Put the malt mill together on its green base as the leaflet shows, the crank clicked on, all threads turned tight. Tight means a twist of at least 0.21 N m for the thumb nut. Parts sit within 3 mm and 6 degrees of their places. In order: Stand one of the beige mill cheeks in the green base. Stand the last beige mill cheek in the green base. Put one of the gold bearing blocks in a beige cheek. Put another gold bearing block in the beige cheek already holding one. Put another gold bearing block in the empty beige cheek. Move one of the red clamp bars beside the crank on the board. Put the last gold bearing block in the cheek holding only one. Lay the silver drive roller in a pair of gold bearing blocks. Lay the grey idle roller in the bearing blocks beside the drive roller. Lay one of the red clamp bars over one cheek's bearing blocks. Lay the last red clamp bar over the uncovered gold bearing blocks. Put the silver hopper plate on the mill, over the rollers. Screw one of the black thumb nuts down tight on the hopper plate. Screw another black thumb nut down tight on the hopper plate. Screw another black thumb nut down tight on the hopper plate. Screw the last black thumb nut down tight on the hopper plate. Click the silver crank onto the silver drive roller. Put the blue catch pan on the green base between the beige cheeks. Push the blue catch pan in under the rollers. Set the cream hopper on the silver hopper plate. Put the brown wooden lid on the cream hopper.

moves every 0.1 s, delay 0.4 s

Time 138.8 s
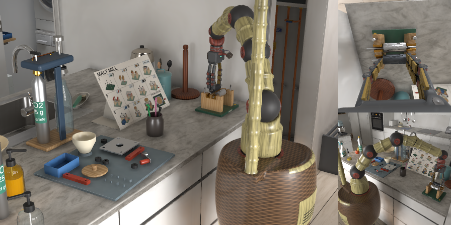C521 R564707901500600500444500417069e582602803

R500497499
R500499498
R500501498
R500502498
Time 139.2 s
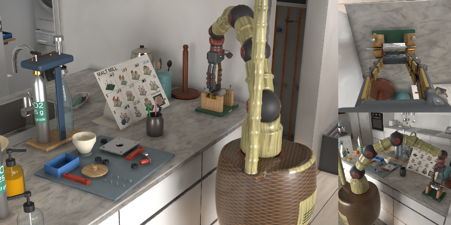C521 R564707900500600500444500417069e582602802

R500502498
R500502498
R501502498
R501502498
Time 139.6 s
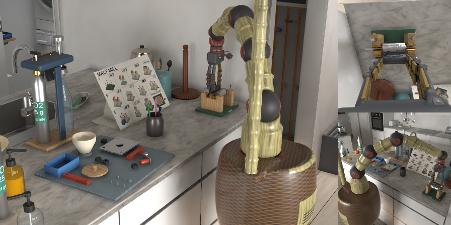C521 R564708900500600500444500417069e582602803

R500502498
R500502498
R500501498
hold
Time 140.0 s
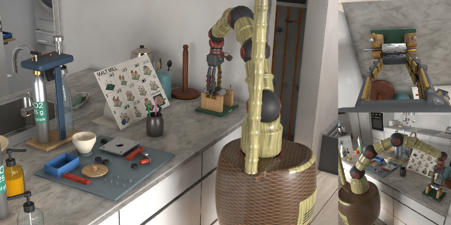C521 R564710900500600500444500417069e582603803

hold
R500499498500500500511
hold
hold
